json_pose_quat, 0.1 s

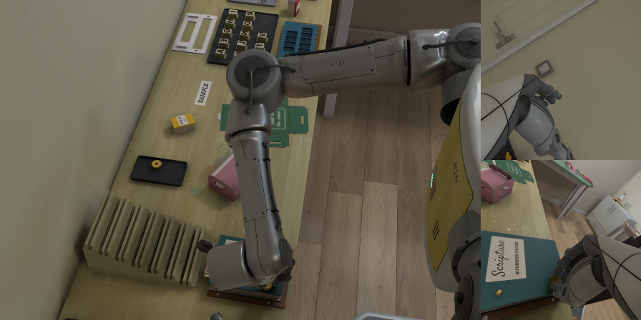R 403 34 57, 0 0 -100, -62 -79 0, 9, tips 18 43 130, 25 68 134, 7 68 133, -11 43 68. L 486 332 371, 79 -60 12, -61 -80 -1, 104, tips 9 10 133, 25 -112 135, 6 -113 135, -11 -113 131. Base. Camera 360 665 1176, 10 -64 -76, -98 -17 1
{"right": {"position": [0.403, 0.034, 0.057], "rotation": [0.001, -0.945, 0.328, 0.001], "gripper": 0.009, "thumb": [0.018, 0.043, 0.130], "index": [0.025, 0.068, 0.134], "middle": [0.007, 0.068, 0.133], "ring": [-0.011, 0.043, 0.068]}, "left": {"position": [0.486, 0.332, 0.371], "rotation": [0.235, 0.625, -0.217, 0.712], "gripper": 0.104, "thumb": [0.009, 0.010, 0.133], "index": [0.025, -0.112, 0.135], "middle": [0.006, -0.113, 0.135], "ring": [-0.011, -0.113, 0.131]}, "base": [0.000, 0.000, 0.000]}

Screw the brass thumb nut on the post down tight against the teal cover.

{"right": {"position": [0.402, 0.034, 0.060], "rotation": [0.000, -0.993, 0.120, 0.001], "gripper": 0.036, "thumb": [0.014, 0.023, 0.134], "index": [0.026, 0.076, 0.136], "middle": [0.007, 0.076, 0.136], "ring": [-0.011, 0.043, 0.071]}, "left": {"rotation": [0.235, 0.625, -0.218, 0.712]}}
